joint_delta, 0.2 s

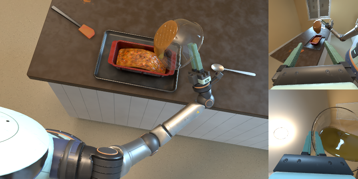R joints 25 25 39 73 -49 73 12, 507 -459 1194, 58 45 67, 49 46 -74, 11. L joints 17 45 31 133 -67 78 -17, 348 201 1234, 44 -88 -16, -90 -44 -3, 80. Torso joints 377. Camera -8 -280 1995, 37 0 -93, 16 -99 6

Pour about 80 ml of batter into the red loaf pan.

R505493501507500498499489 L498499503501501501500500
